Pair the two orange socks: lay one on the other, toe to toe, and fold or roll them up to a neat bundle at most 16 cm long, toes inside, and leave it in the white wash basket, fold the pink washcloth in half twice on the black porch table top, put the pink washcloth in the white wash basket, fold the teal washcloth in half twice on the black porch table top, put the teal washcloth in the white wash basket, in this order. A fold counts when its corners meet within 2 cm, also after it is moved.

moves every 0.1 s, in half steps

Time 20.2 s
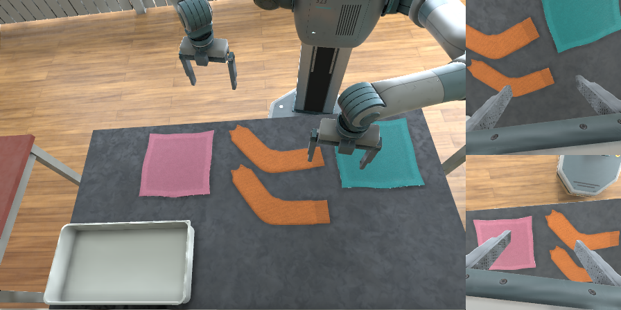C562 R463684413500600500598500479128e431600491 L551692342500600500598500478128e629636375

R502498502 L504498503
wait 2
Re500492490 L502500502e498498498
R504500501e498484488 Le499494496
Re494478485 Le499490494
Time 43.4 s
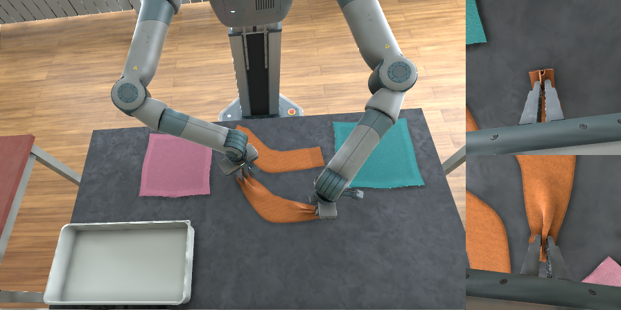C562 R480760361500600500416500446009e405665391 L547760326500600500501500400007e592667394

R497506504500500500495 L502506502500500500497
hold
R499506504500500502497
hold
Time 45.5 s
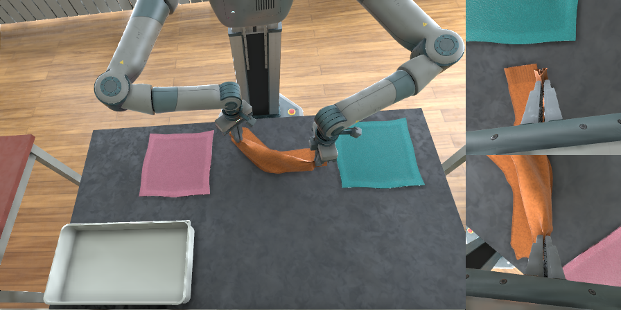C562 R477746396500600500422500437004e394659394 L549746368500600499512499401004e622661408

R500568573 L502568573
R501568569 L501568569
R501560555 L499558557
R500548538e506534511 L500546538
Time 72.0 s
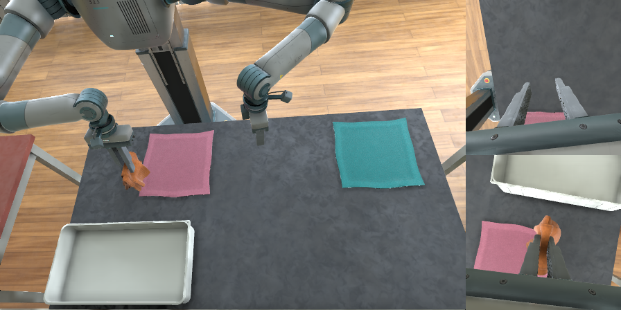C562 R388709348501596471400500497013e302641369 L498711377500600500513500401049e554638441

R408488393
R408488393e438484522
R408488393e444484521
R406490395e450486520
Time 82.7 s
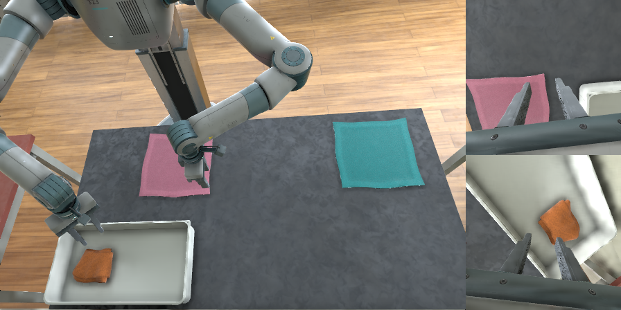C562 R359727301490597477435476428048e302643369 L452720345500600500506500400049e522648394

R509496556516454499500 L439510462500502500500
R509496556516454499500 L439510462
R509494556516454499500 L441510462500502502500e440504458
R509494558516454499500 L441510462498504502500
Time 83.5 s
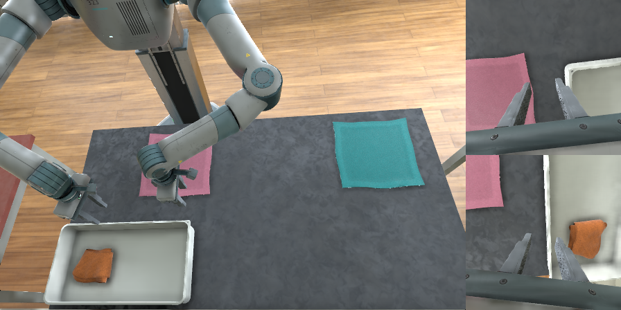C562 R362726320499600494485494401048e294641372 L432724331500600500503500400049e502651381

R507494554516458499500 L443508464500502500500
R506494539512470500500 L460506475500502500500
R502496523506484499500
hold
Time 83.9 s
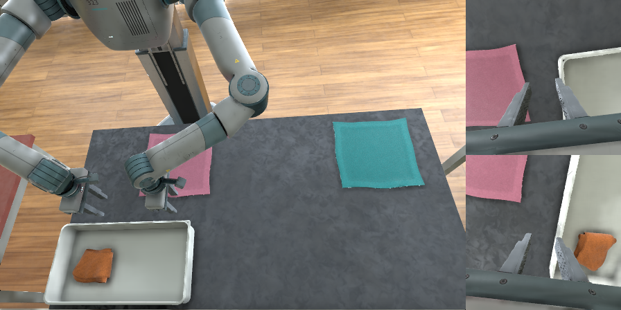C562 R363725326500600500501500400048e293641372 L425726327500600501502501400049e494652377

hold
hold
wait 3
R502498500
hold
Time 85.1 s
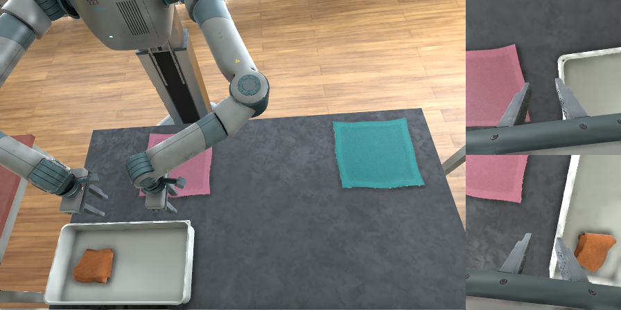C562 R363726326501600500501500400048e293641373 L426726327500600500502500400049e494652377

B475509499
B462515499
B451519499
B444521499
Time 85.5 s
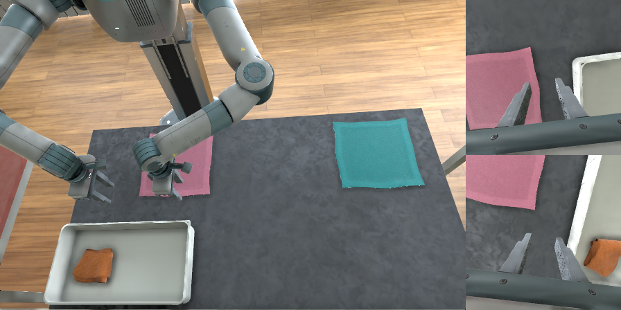C562 R368726340501600500501500400048e298641387 L430726341500600501502501400049e499651391

B440522499
B440523499
B443521499
B450519499
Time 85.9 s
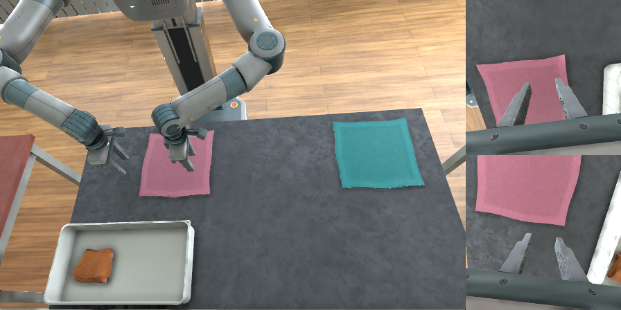C562 R377725365500600500501500400048e307641412 L439725366500600500501500400049e507652416

B459515500
B471511500
B484506500
hold
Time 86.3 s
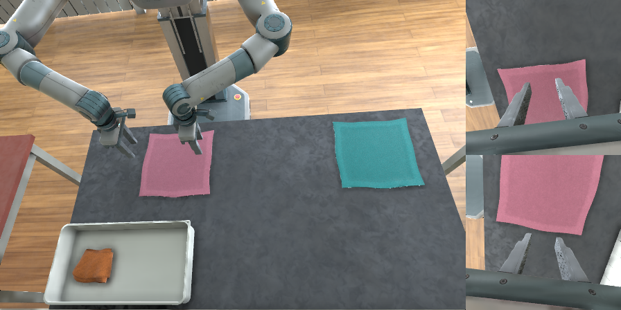C562 R382725378500600499501499400048e312642425 L444725379500600500501500400049e512652429

hold
hold
hold
hold
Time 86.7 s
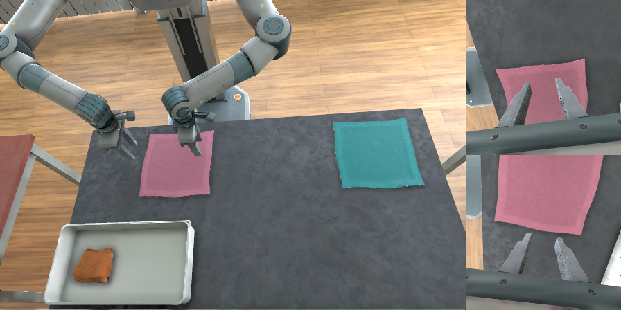C562 R381726377501600500501500400048e311641425 L443726378500600501501501400049e512652429

R501494506
hold
hold
hold
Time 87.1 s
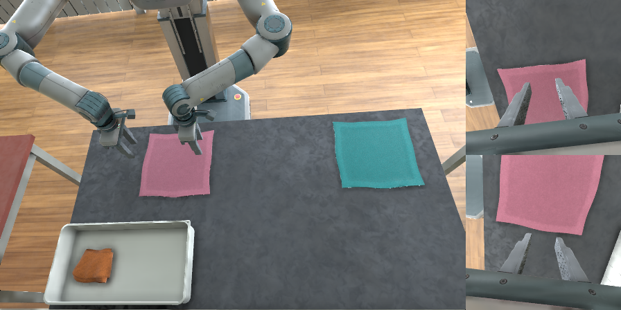C562 R381725378500600500501500400048e312641425 L444726379500600500501500400049e512652429

hold
hold
hold
hold
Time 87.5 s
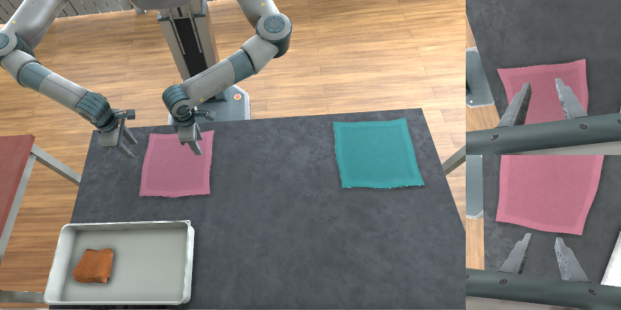C562 R381725378501600500501500400048e311641425 L443726379500600500501500400049e512652429

R501540508500506500503 L500540502500506500500
R499582516500512500500 L500580500500514500500
R500616524500518500500 L500616502500520500500
R500618522500518500500 L500618500498520500500
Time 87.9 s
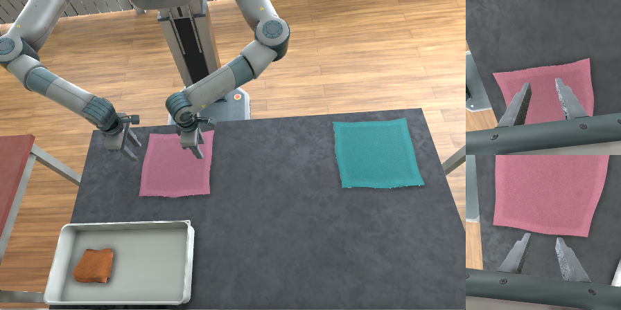C562 R381736380500600500495500400051e312647426 L444736379500600501495501400049e511657430

R499584518500514502500 L500584502
L500544502498508502500
R501512504
hold
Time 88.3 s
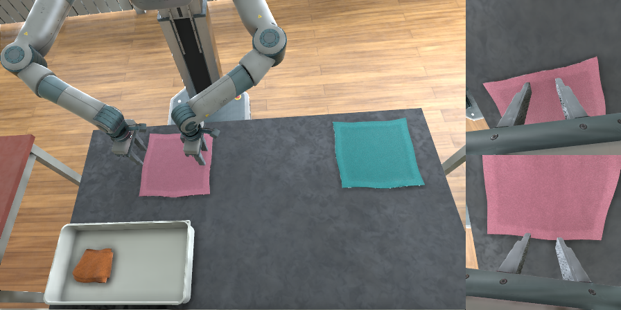C562 R381747382500600500489500401051e313654427 L443747379500600500489500401049e509663431

hold
R500498502 L500498502
R500510502 L499512504
R498532502 L499534508500500498500
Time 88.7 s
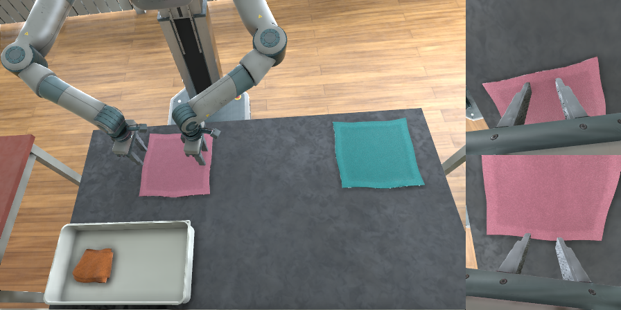C562 R381748382500600500489500401051e313654427 L443748379500600500489500401049e509663431

R498552502498500498500 L500552510
R498558502 L498556510e482526501
R500552502 L501550506
R500542502 L499542504
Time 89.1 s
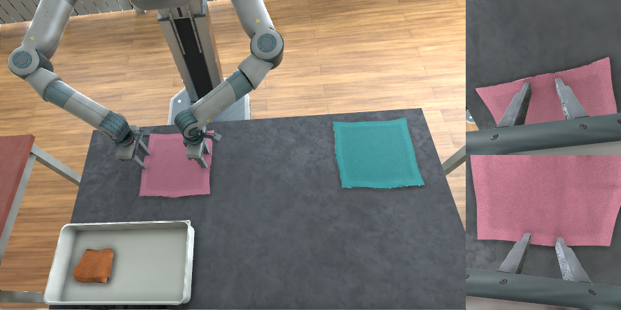C562 R381757382501600500489500401051e314659427 L443757380501600500489500401049e508667432

R500532502 L502530502
L500518502
R500506502500500500497
R500504502500500500496
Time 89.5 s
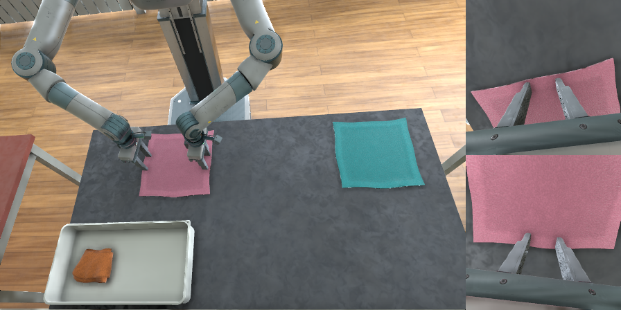C562 R381759382501600499489500401048e315661428 L443759380500600500489500401049e507669432

R500504502500500500490
hold
R500504502500500500509
hold
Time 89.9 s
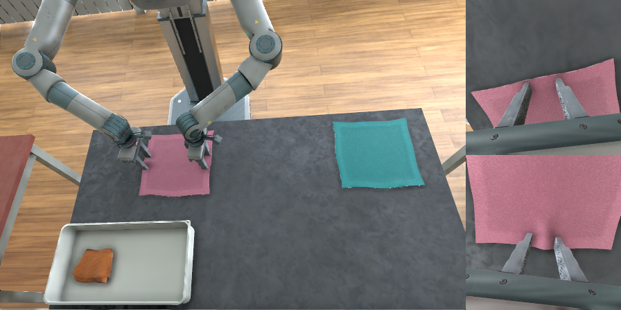C562 R381759381501600499489499401049e315662428 L443759380500600500489500401049e507669432

hold
hold
R499504504500500502492 L499504504500498500492
hold
hold
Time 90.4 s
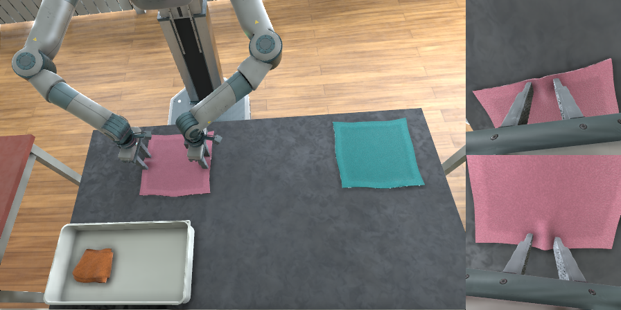C562 R381759381501600499489499401042e316661428 L443759380500600500489500401042e507669432

R499504504500500500492 L501504504500500500492
hold
R497504504500500500492 L502504502500500500492
hold
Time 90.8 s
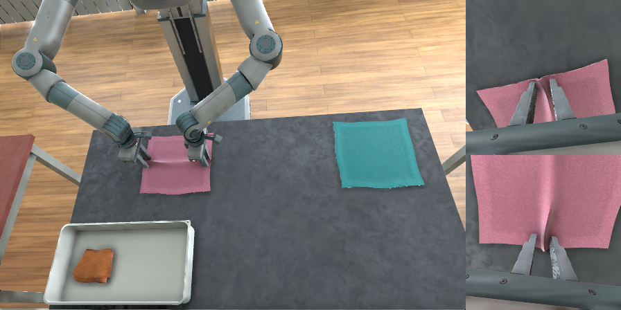C562 R381759382500600499489499401027e316661428 L443759380500600500490500401027e507669432

R498504502500500500492 L502504502500500500492
hold
R500504502502500500492 L501504504500500500492
hold
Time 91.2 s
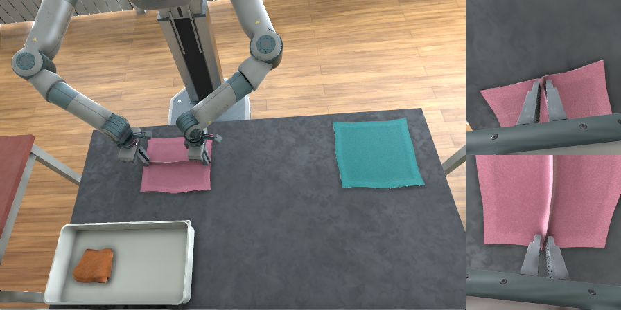C562 R381759381501600499489499401012e315661428 L443759380500600500490500401012e507669432

R499504504500500500495 L501504504502500500495
hold
R499504504500500500497 L501504504500500498497
L499504504500500498500
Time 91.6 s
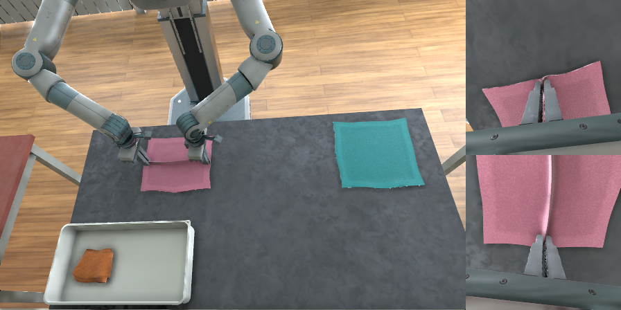C562 R381759381501600499489499401005e315661428 L443759380500600500490500401005e507669432

hold
hold
R499504506500500500497 L501504504500500500497
hold
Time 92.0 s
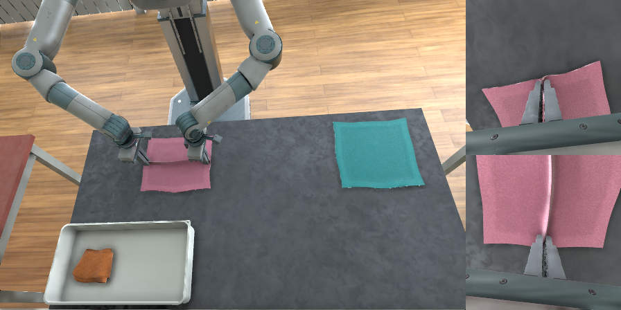C562 R381759381501600499489499401005e316661428 L443759380500600500490500401004e507669432

hold
hold
R499468520 L501468518
R498430536 L500430535
R500398551e462438500 L500398551
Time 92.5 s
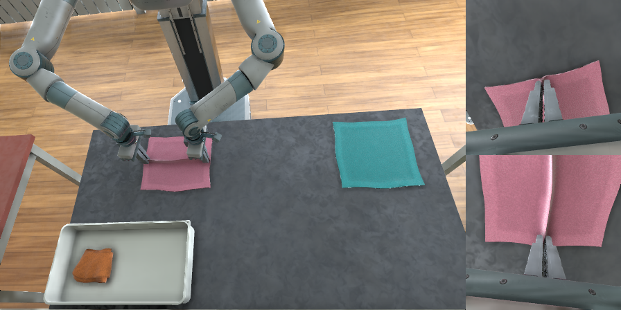C562 R381758383501600499489499401005e313659428 L443758381500600500489500401004e509668432

R500386563502498500500 L500386563502498500500
R497396581504496501500 L498394583504496501500
R497408593506492501500 L498406597506492499500e539458507
R495418603506490501500 L498418611508490499500e541466511
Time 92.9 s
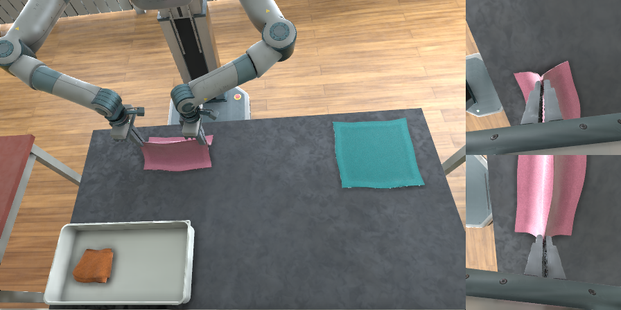C562 R381739395501600500491500400005e305649429 L443738394500600500491500400004e517660434

R494422609508488501500 L497422617508488499500e535468510
R495428613508486501500 L496428623508486499500
R495436617508488499500 L497434625508488499500
R496456619512490500500 L497456625512490500500
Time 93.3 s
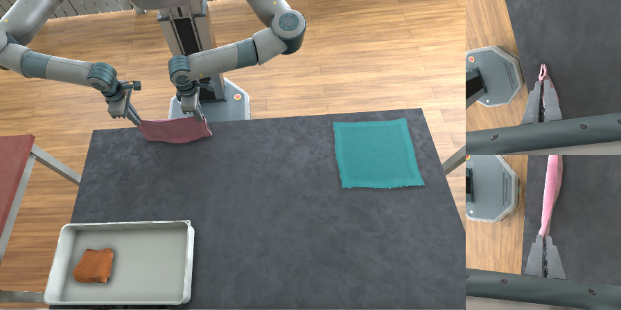C562 R380727413500600503498503400004e299642431 L442726413500600503498503400004e523655436

R496480619516494501500 L500480624516494499500
R498512611520496501500 L499514613522496500500
R498540595524498500500 L498540595525498498500
R500562559526500500500e508544501 L499562557526500500500
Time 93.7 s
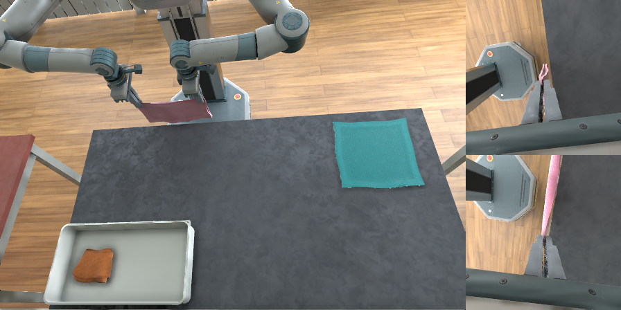C562 R380726431500599512501512401004e297645433 L442726431500599513501513401004e526658438

R499574516526500500500 L499572516524500500500
R501566470522500500500 L501566472524500500500
R500552439520500499500 L502552441522500500500
R501536419518500499500 L501538419520500501500e459510481
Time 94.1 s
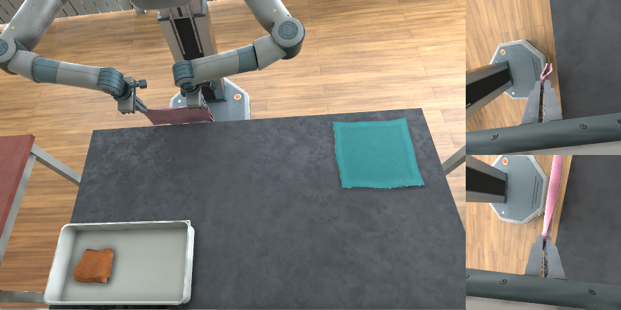C562 R380737429500596527501527404004e300651432 L442737430500596527501527404004e522665438

R500530413518500501500 L500530413516500501500e451504476
R502536415518500501500 L502536415516500501500
R501544421518500501500 L501546421518500499500
R501556431518500501500 L501556431518500499500
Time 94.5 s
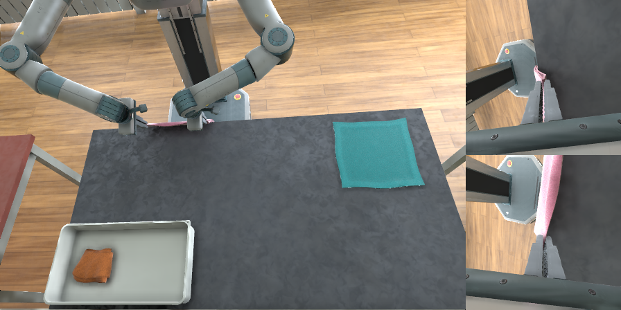C562 R380744415500593538501538407004e309656429 L442744416500592538501538408004e514666434

R500560439518500501500 L500560437518500499500
R501560447514500500500 L501558447514500500500
R502552454510500500500 L501552456510500500500
R501534470 L501536470
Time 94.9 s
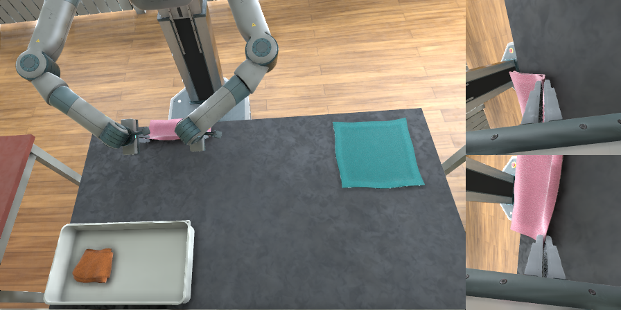C562 R380754405500588547501547412004e320663427 L442754406500588547501547412004e502671431

R500516486502500500500
L500504498500500500500
hold
hold
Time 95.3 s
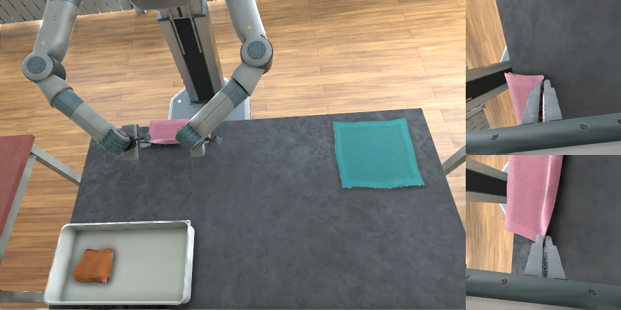C562 R380756403500588547501547412004e323665426 L442756404500588548501548412004e499672431

hold
hold
hold
R500498502500500500536 L502498502500500500540
L502498502500500500540
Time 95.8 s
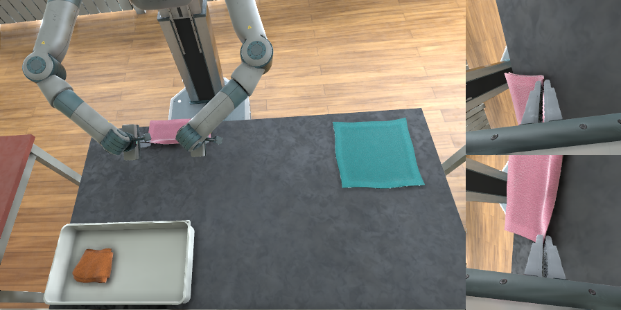C562 R380756403500588547501547412015e323665426 L442756404500588548501548412012e499672431

L502498502500500500540
L500498502500500500523
hold
hold
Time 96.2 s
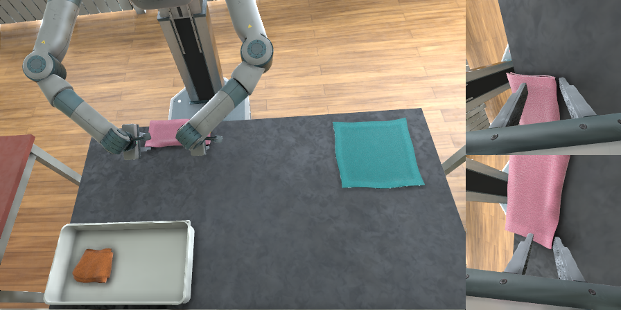C562 R380756403500588547501547412040e323665426 L443755404500588548501548412064e499672431

R501496496 L499500494
R503466484 L501472484
R509438469500504502500 L503444472496500499500
R521432469498522510500 L503436480486500500500e526458492
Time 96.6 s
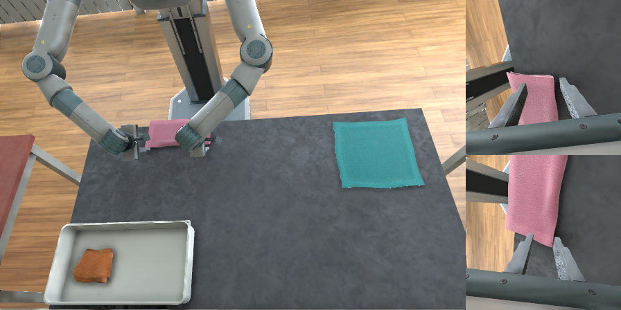C562 R380752401500588547500547412040e324663425 L443752402500588548501548412065e499671430

R534448481495546519500 L506452499472500499500e556462505
R545470497493564529500 L511476522462500500500e580472519
R552482503492572533500 L513488533456500499500
R558490506492576533500 L512494538455500501500
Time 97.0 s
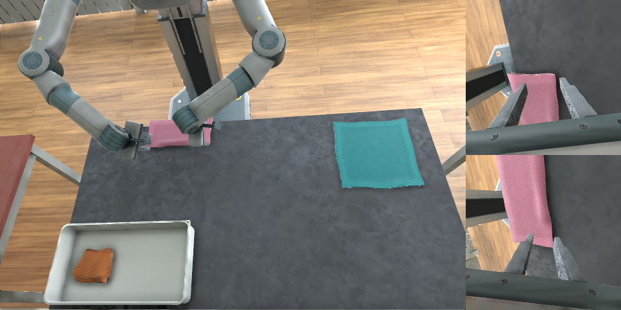C562 R386746398502589545473544414040e326658424 L444746402501594534501534406065e511665432

R558492506492576533500 L510496540455500501500
R558492504490578533500 L510496540455500501500
R558492506490578533500 L509494542455500501500
R558492506490578533500 L509494542455500501500
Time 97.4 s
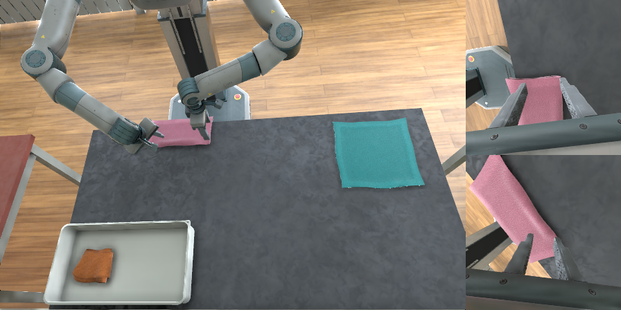C562 R397744399503592539428529437040e330656422 L446746409501600505501505400065e523664438

R556494507492578533500e547480487 L507494542457500501500
R556494505492578533500e551480488 L505496541457500501500
R558494506492578533500 L505498541456500499500
R558496506491578529500 L502500547456500499500
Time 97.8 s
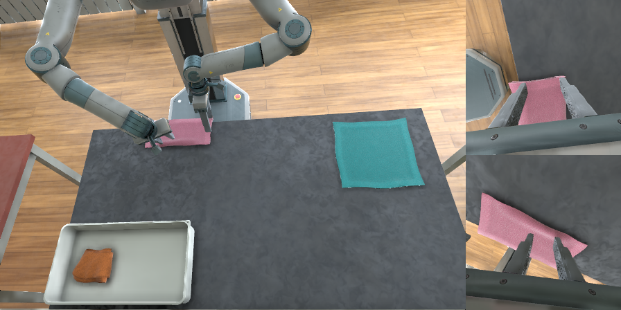C562 R405744399501594535406512470040e338652420 L447745415501598482501482402065e529667443

R560496506492580525500 L501502553456500499500
R560498508490582523500 L497504556455500501500
R560500508492582523500 L494506560455500501500
R560500508490582521500 L494506560454500498500e482570525
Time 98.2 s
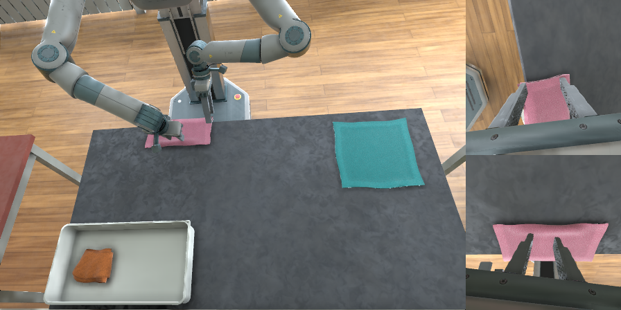C562 R417744400502596529402495521040e345650419 L448746424501589455501455411065e530676448

R560500506492582521500 L492506560454500498500
R560500506490582521500 L492506560454500498500
R558500506490582521500 L490506559453500500500
R558500508490582521500 L490508557453500500500
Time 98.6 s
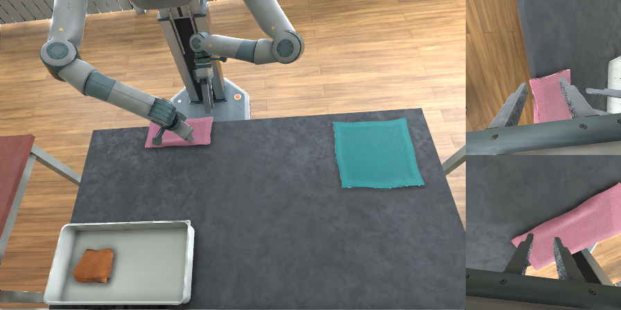C562 R427744401502597523423487563040e353648419 L447748434501575433501433425065e525689454

R554502507490582521500 L491514553453500500500e466588555
R554502505491582519500 L489524543454500498500e473590566
R554504503491582517500 L484534534454500498500e479588580
R555504501491582515500 L482544523454500498500e483586590
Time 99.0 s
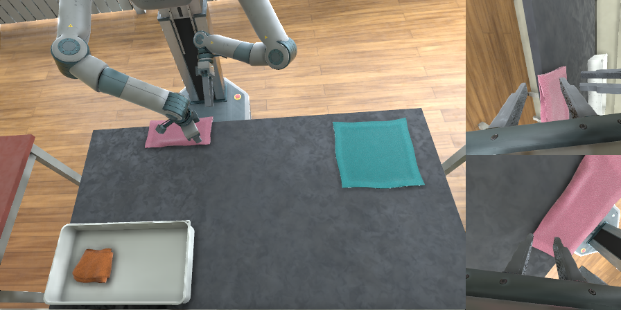C562 R435745401500598518457484589040e362647419 L446751441501557418501418443065e520704464

R551504500492578513500 L481548517455500501500e487576593
R534502502492556509500 L486536512468502499500e493552568
Le498526536
R502500500498512502500 L496504501
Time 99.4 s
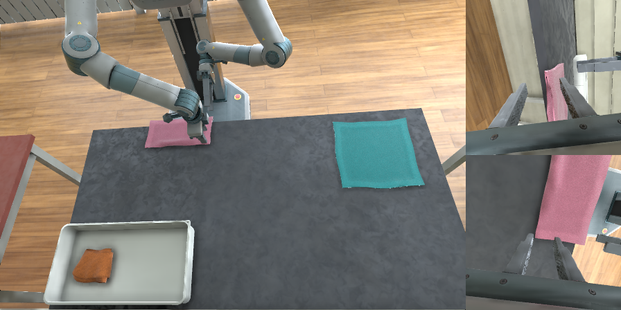C562 R443745401499599514496486599040e369646420 L443758444502537407500407463065e518715477

hold
hold
hold
R499522504500500500492 L500502488e511498508
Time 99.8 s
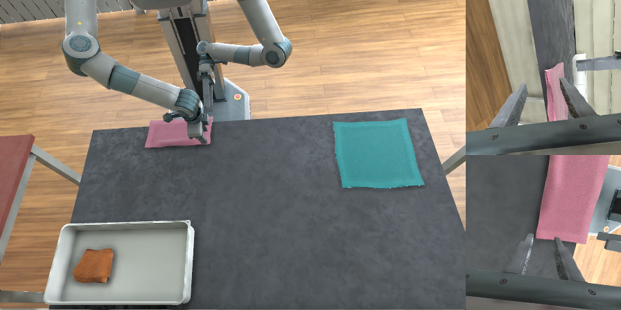C562 R443746401500599513499487599040e369646420 L443759444501536407500407464065e518715477

R499544504 L500506474e517498517
R499558504500500500497 L502508462e524500524
R500552502 L501506458e522498524
R498542502 L501502456e517494509
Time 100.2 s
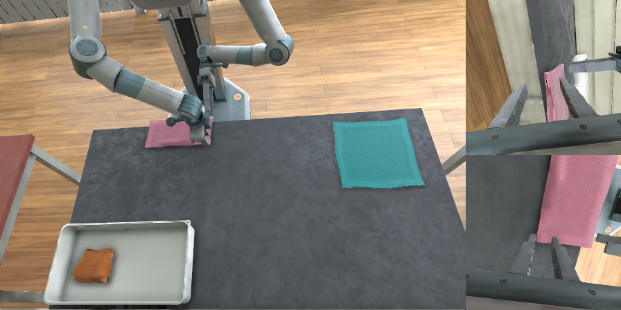C562 R443754401499599514499486599031e371652421 L443760438501536407500407464065e521715480

R496532501 L500498453
R497526504 L497496455
R498522502 L497494455
R500516502 L499496469
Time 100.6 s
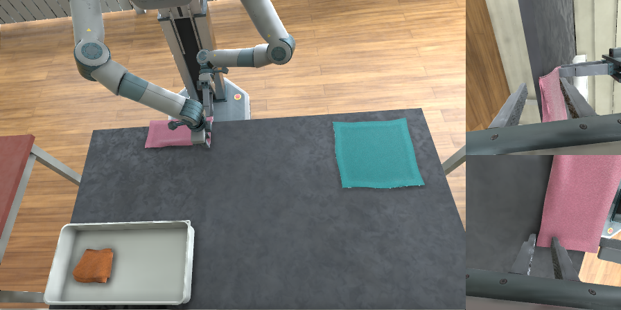C562 R443759401499599514499486599031e372655422 L443760430501536407500407464065e522713479

hold
hold
hold
L500498502500500500492
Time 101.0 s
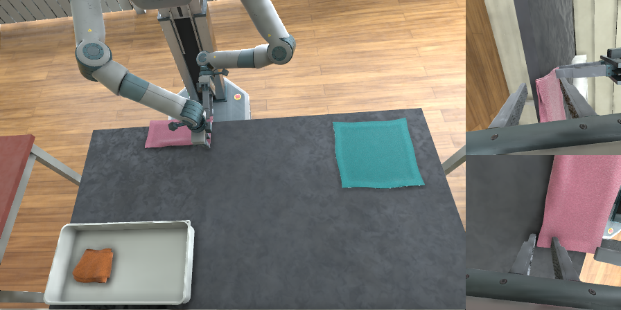C562 R443759401499599514499486599031e373656423 L443760428501536407500407464065e523713478

hold
hold
L498498502500500500492
hold
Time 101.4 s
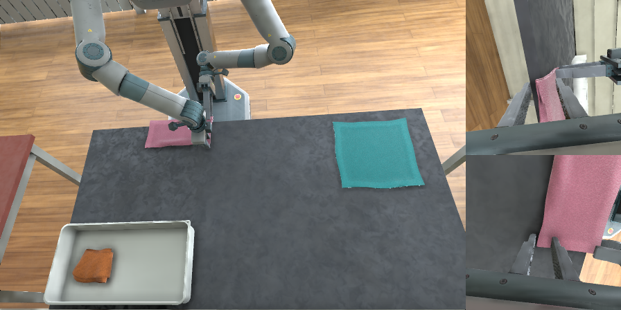C562 R443759401499599514499486599031e373656423 L443759428501536407500407464049e523713478

L498498500500500500492
hold
L498500500500500500492
L500500502
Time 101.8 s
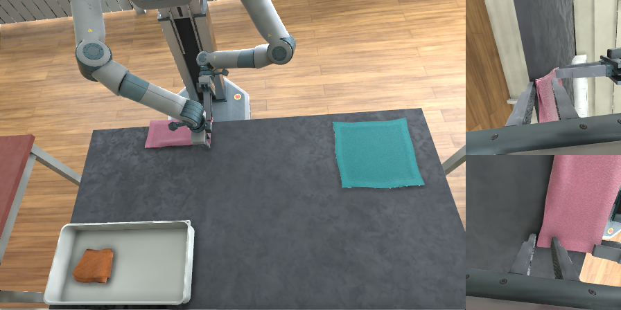C562 R443759401499599514499486599031e373656423 L443759428501536407500407464033e523713478

L500498502500500500492
hold
L498498502500500500492
hold
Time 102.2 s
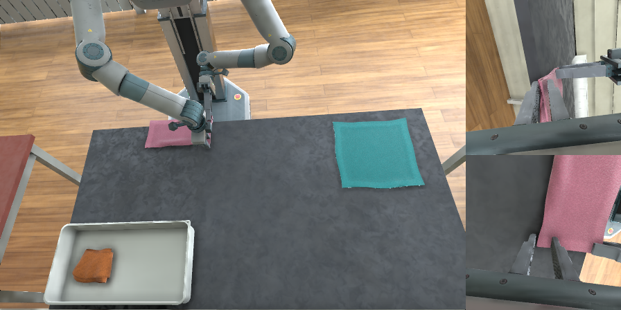C562 R443759401499599514499486599031e373656423 L444759428501536407500407464017e523713478

L498500502500500500492
hold
L500500502500500500496
hold
